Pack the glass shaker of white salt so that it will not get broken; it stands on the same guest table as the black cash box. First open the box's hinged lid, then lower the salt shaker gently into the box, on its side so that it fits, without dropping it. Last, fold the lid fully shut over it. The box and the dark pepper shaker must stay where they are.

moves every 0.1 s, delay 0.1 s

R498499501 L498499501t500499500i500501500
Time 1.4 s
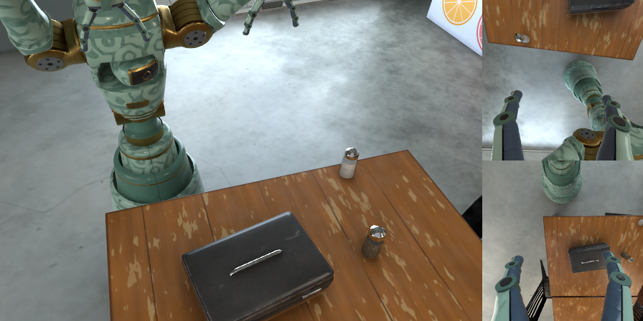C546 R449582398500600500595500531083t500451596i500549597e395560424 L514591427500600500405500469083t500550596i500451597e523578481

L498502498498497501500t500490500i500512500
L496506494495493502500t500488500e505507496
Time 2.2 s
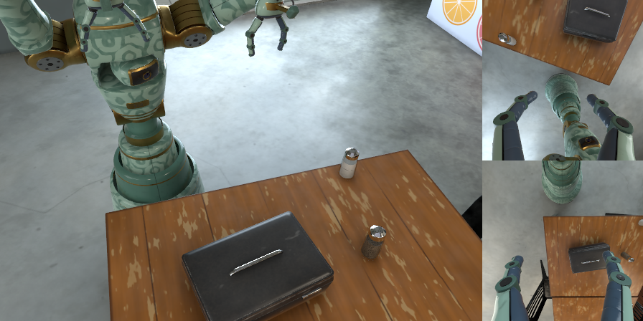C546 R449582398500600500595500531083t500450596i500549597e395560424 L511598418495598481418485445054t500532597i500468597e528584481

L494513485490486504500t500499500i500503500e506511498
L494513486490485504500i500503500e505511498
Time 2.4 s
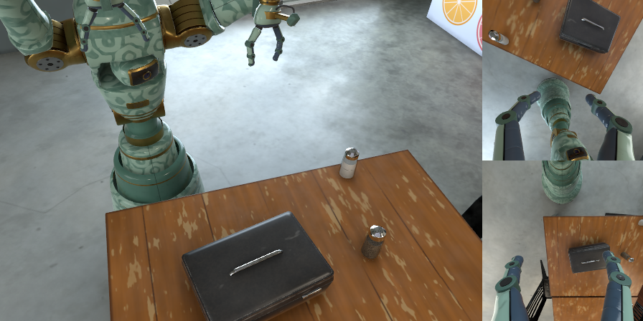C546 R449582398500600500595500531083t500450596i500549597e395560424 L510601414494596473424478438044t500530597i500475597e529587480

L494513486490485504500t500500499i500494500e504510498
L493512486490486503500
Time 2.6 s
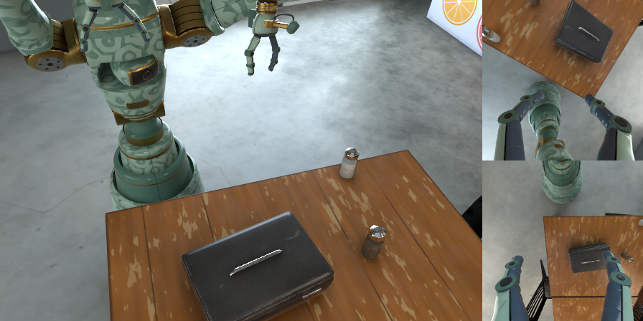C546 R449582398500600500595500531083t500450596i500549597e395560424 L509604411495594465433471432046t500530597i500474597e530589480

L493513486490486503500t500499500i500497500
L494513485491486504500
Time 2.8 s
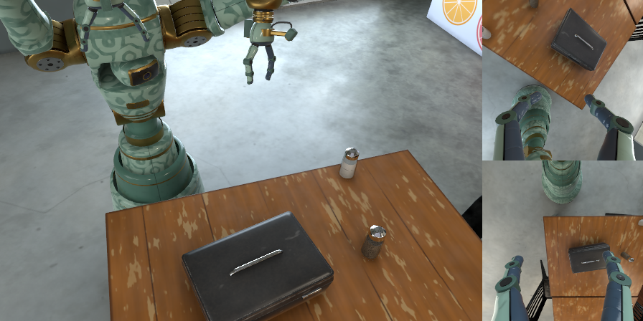C546 R449582398500600500595500531083t500450596i500549597e395560424 L508607408496591458441464428047t500530596i500471597e531591480

L494513485491486504500
L494513485490485504500
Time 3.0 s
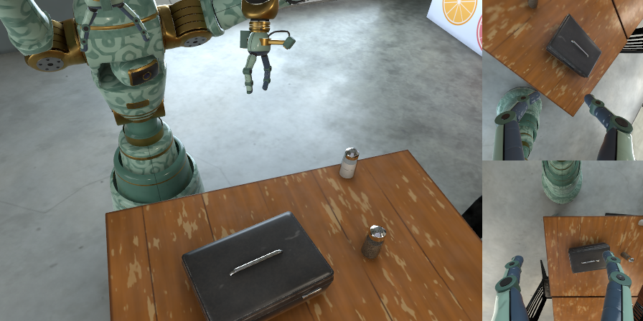C546 R449582398500600500595500531083t500450596i500549597e395560424 L507610404498588452450457425048t500529596i500471597e531592480

L494513486490485504500
L494513486490485504500
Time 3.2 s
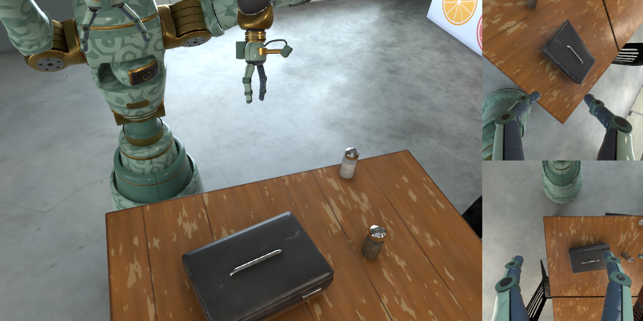C546 R449582398500600500595500531083t500450596i500549597e395560424 L506613401501584445460450423048t500529597i500471597e532593479

L493513485490485504500
L493513485490486504500
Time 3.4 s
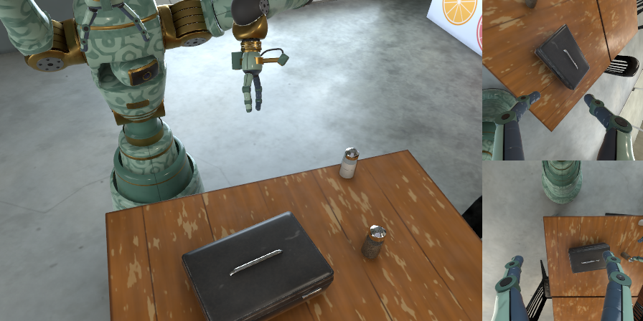C546 R449582398500600500595500531083t500450596i500549597e395560424 L505616397505580440470443423048t500529597i500471597e532594478

L494513486490486504500
L494513486491485503500
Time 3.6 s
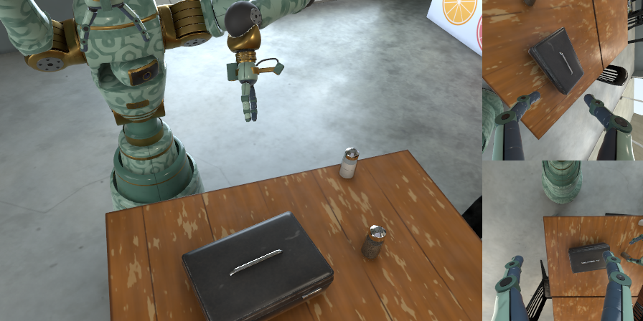C546 R449582398500600500595500531083t500450596i500549597e395560424 L504619394509575435480437425048t500529597i500471597e532594476

L493513485491485504500
L493513485490486504500e495496482
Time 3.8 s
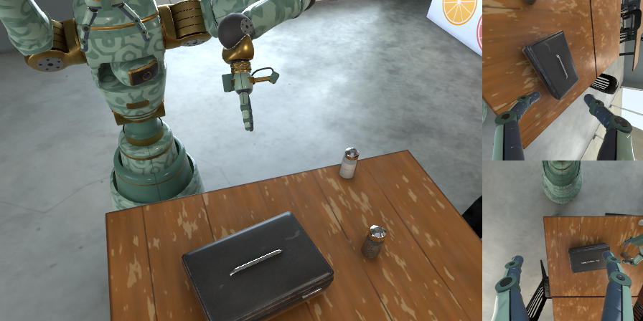C546 R449582398500600500595500531083t500450596i500549597e395560424 L503622390515571431490432428048t500529597i500471597e531594473

L494513485490486504500
L494513485490485504500
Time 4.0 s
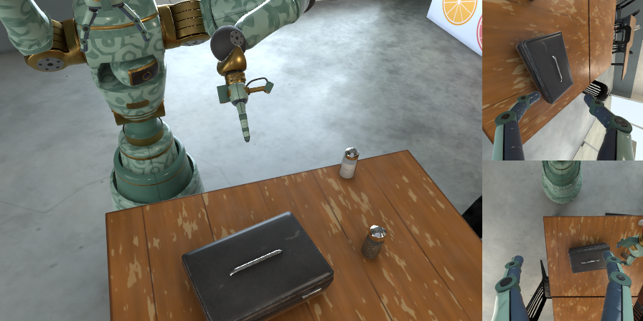C546 R449582398500600500595500531083t500450596i500549597e395560424 L501625387520566428500426432048t500529597i500471597e530593470

L494513485490485504500
L494513486490486504500
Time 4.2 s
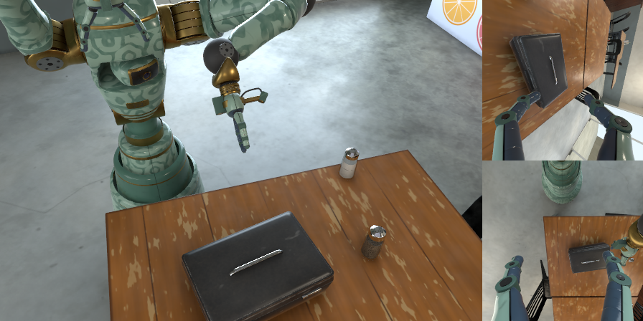C546 R449582398500600500595500531083t500450596i500549597e395559424 L500628383526562426509422438048t500529597i500471597e529593465

L494511488492488503500
L495508491494490502500
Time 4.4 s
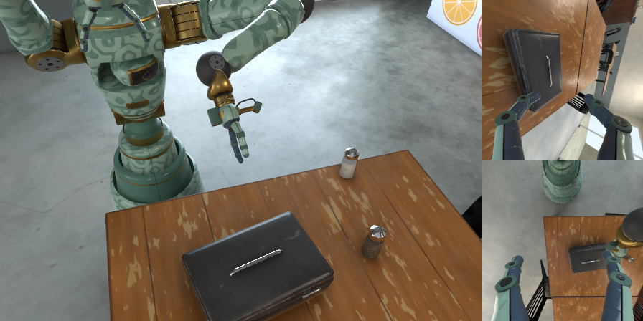C546 R449582398500600500595500531083t500450596i500549597e395559424 L499631380532557424518418445048t500529597i500471597e528594460

L497504495496494502500
L498501498
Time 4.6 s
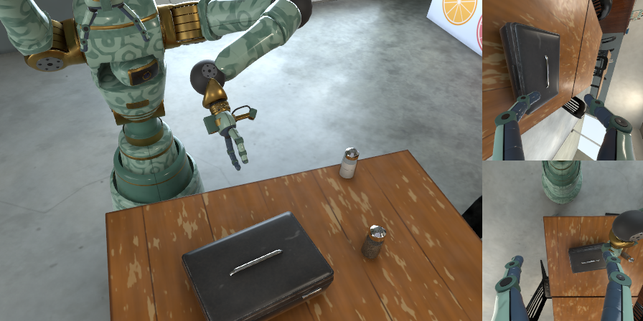C546 R449582398500600500595500531083t500450596i500549597e395559424 L499632378536555424522416450048t500529597i500471597e526595456

hold
L499499501
hold
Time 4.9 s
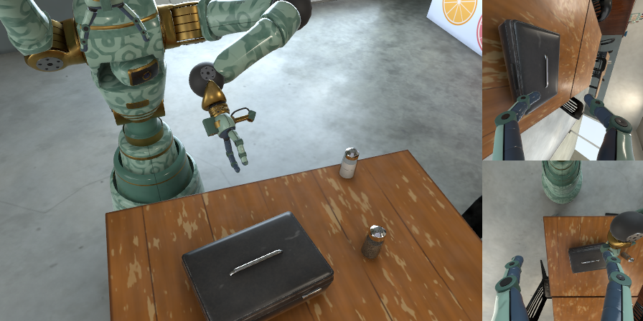C546 R449582398500600500595500531083t500450596i500549597e395559424 L499633378536554424523416451048t500529597i500471597e526595455

hold
hold
L498498502
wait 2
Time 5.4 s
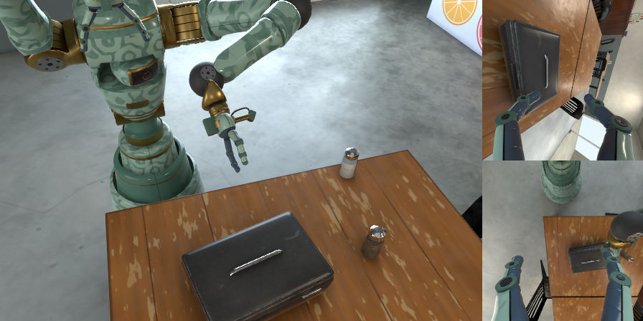C546 R449582398500600500595500531083t500450596i500549597e395559424 L499632378536555424523416451048t500529597i500471597e526595455

hold
R499502501e501507492 L499501501e501506497
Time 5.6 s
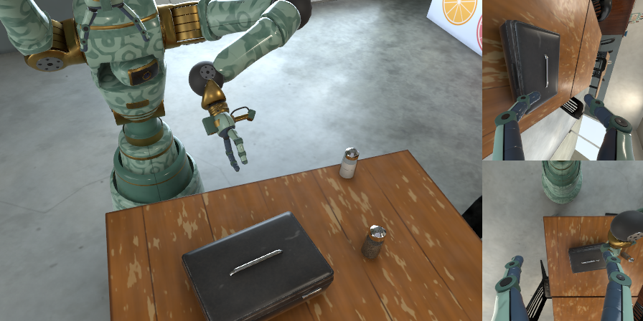C546 R449582398500600500595500531083t500450596i500549597e395559424 L498632378536555424523416451048t500529597i500471597e526595455

R499507500e499519480 L499507500e504523496
R499514499e500531473 L499514500e507538495
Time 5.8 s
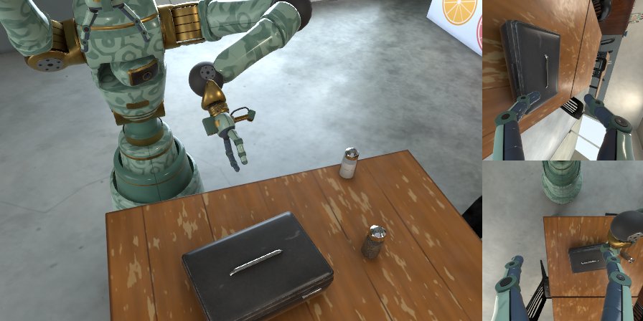C546 R449583398500600500595500531083t500450596i500549597e395560423 L498633378536554424523416451048t500529597i500471597e526596455

R499520499e501538473 L499520500e507545495
R498524500e502541474 L499524501e506547494
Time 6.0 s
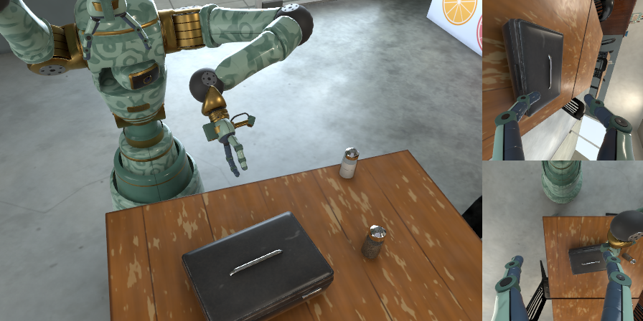C546 R449587398500600500595500531083t500450596i500549597e394567417 L498637378536555424523416451048t500529597i500471597e528604454

R498526501e502538478 L499526501e505547494
R499524501e502530487 L499523501e503541494
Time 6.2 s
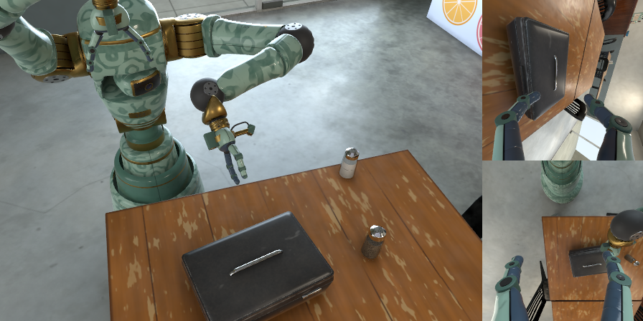C546 R449592397500600500595500531083t500450596i500549597e394575412 L498643378536555424523416451048t500529597i500471597e529614453

R499521502501500500500e502524493 L499520501e502535495
R498519502e501522495 L499520501e502533495
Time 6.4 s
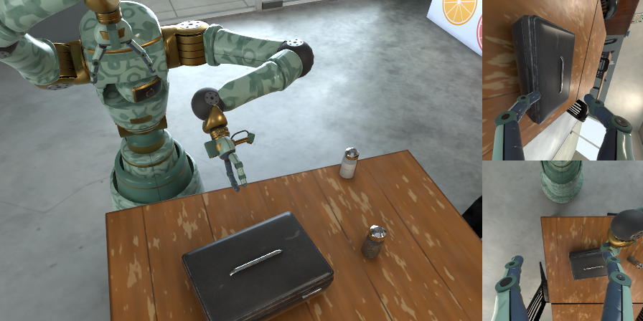C546 R449598397500600500595500531083t500450596i500549597e394582409 L498648378536555424523416451048t500529597i500471597e530623452

R499519501e501522495 L499520500e501533495
R499520500e501521495 L499519500e501532495
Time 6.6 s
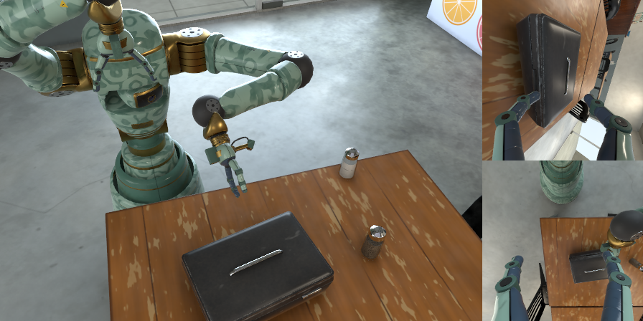C546 R449602398500600501595500531083t500450596i500549597e394587408 L498653378536555424523416451048t500529597i500471597e530630452

R499519501e501520496 L499518501e501531495
R498518501e501520496 L499517501e501531495
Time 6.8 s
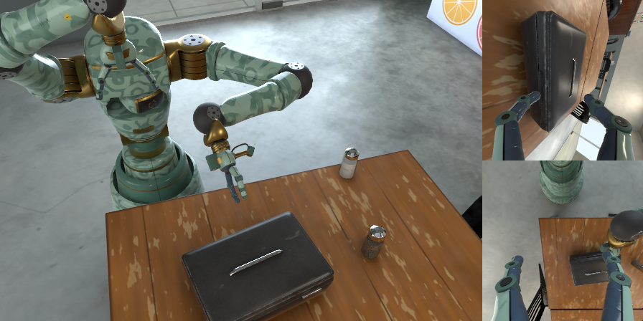C546 R449606397500600501595500531083t500450596i500549597e394591407 L498657378536555424523416451048t500529597i500471597e531637451

R498518502e501521496 L499518501e501532494
R499520502e501522495 L499520501e500536494
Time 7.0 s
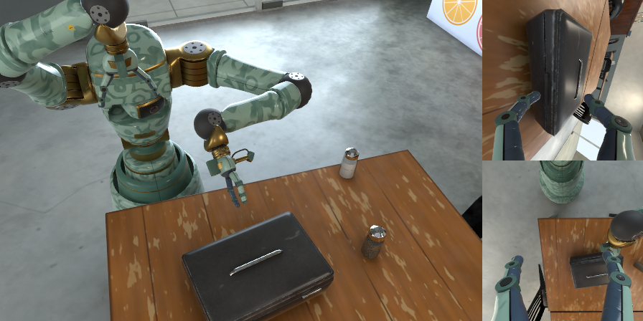C546 R449610397500600501595500531083t500450596i500549597e394595406 L498661378536555424523416451048t500529597i500471597e531644450

R499519502499500500500e501522495 L499519501e500537494
R498515502e502520497 L499514502e499534493
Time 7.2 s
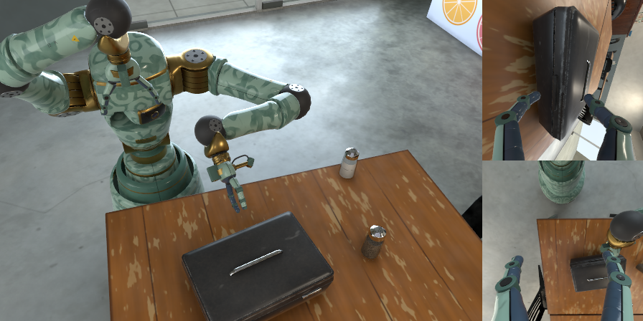C546 R449615398500600501595500531083t500450596i500549597e394600405 L499666378536555424523416451048t500529597i500471597e531652449

R498508502e502514499 L498507502e498527493
L498501501e498516495
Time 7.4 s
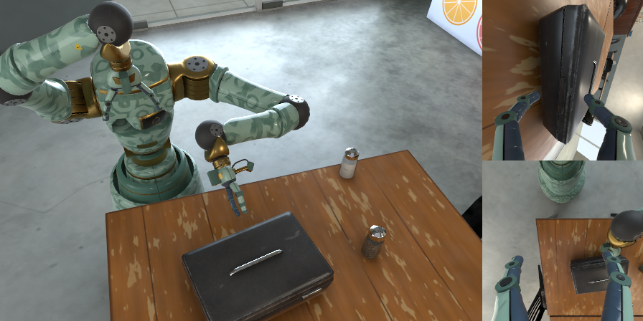C546 R449618398500600500595500531083t500450596i500549597e394604405 L498669378536555424523416451048t500529597i500471597e531659448

R499499502 L499498501e498506498
hold
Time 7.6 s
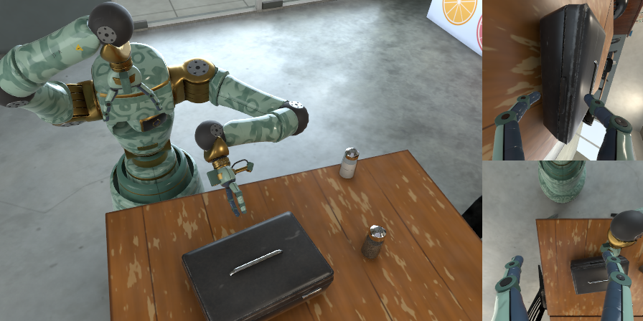C546 R449618398500600500595500531083t500450596i500549597e394605405 L498668378536554424523416451048t500529597i500471597e531663447

hold
hold
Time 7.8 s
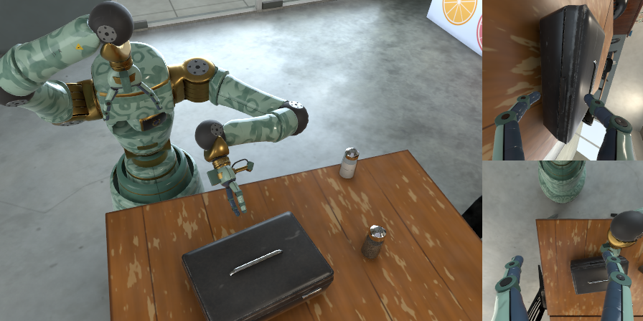C546 R449618398500600500595500531083t500450596i500549597e394605405 L498668378536554424523416451048t500529597i500471597e531663447

hold
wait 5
L504503489499503501500
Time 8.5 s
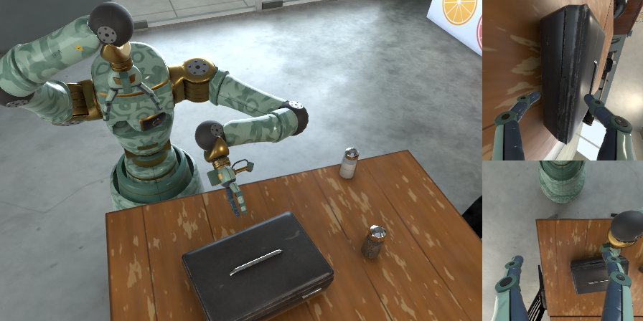C546 R449618398500600500595500531083t500450596i500549597e394605405 L498668378536554424523416451048t500529597i500471597e531663447

L509506478499505502500
L510505477499504502500
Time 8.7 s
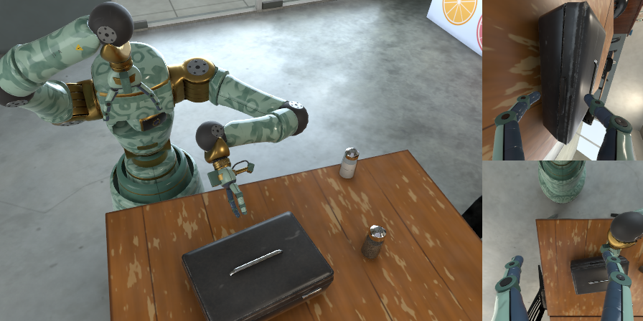C546 R449618398500600500595500531083t500450596i500549597e394605405 L499669376534554423523416451048t500529597i500471597e531664447

L507503482499503501500
L505500487
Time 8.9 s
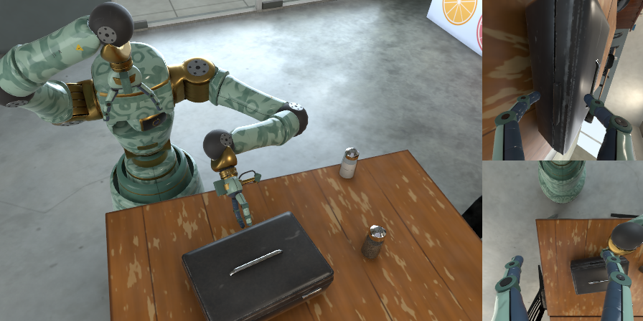C546 R449618398500600500595500531083t500450596i500549597e394605405 L501670371531554422523416451048t500529597i500471597e531664447

L503497492
L501492497
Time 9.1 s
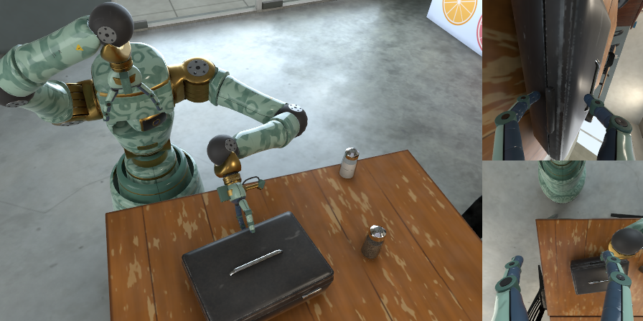C546 R449618398500600500595500531083t500450596i500549597e394605405 L503671368530554421522416451048t500529597i500471597e530665446

L500487499
L500482498i500503500
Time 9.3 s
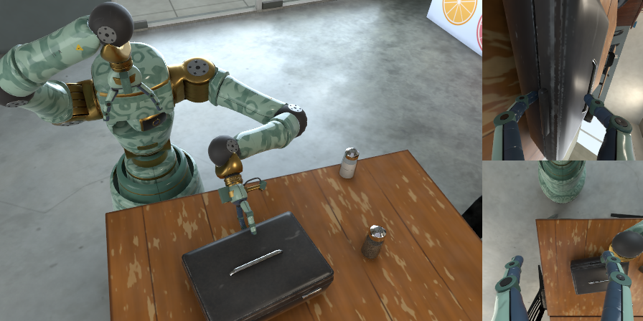C546 R449618398500600500595500531083t500450596i500549597e394605405 L503670367530554421522416450050t500529597i500468597e530664446

L501478495i500506500
L504472491i500509500
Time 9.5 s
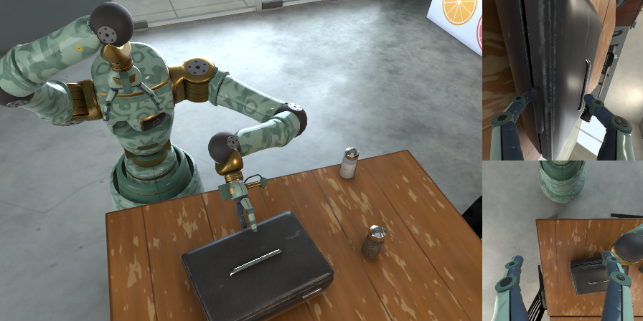C546 R449618398500600500595500531083t500450596i500549597e394605405 L503666366530554421522416450054t500529597i500464597e530663445

L506467486i500511500
L508464480i500512500
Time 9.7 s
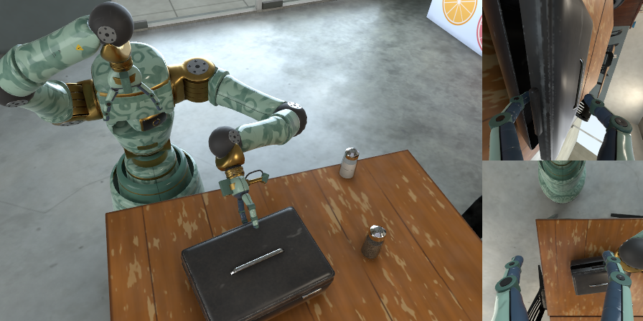C546 R449618398500600500595500531083t500450596i500549597e394605405 L504661364530554421522416451055t500529597i500464596e529660443

L510463477i500511500
L512465473498500500500i500509500
